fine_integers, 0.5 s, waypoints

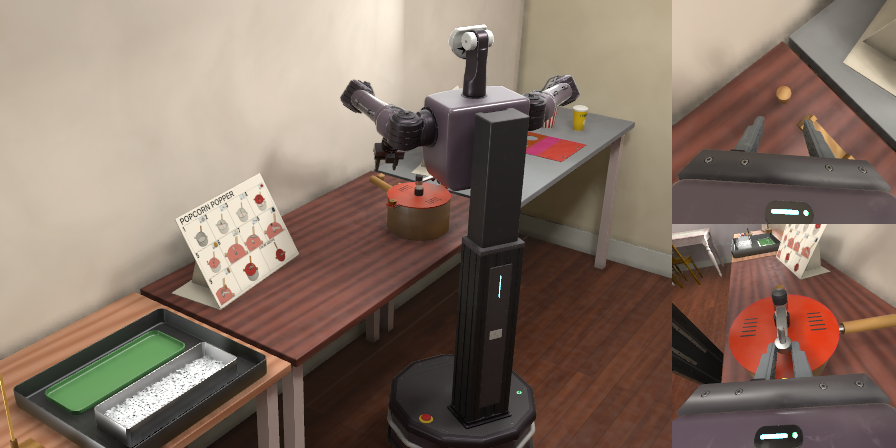R 342 -52 945, -25 83 -49, 96 28 0, 21. L 645 0 888, 51 -12 -85, -29 -96 -4, 56. Base. Camera -2175 1415 2146, 83 -36 -43, -39 -92 0
34214,-5234,94509,-13063,-17473,-7604,2058,64478,28,88775,29491,-4531,8380,5582,0,0,0

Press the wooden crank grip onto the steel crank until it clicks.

34186,-5242,94498,-13054,-17461,-7612,0,67615,-361,87214,29129,-3378,9135,5582,-12,-7,1
